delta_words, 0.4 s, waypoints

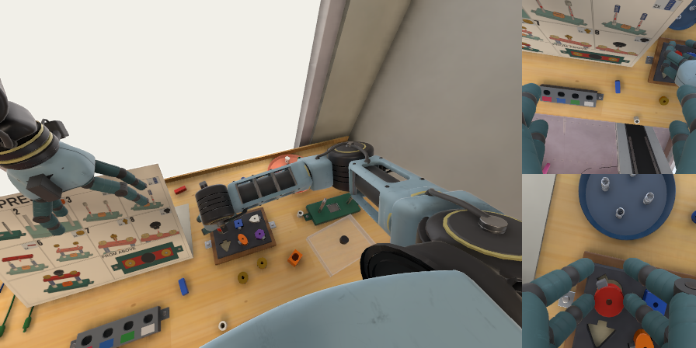R -131 565 263, -17 94 29, 86 0 51, 24, tips 19 -20 131, 19 20 131, -19 21 131, -19 -21 131. L -284 313 172, 0 100 0, 91 0 42, 112, tips 19 66 131, 19 -66 131, -19 -66 131, -19 66 131. Base. Head -25 52. Camera 632, 0 79 61, 100 0 0

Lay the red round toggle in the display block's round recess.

R down 13 ccw 3 open 1t500500500i500500500m500491498r500508498 L right 0 tipaway 0 B500500500
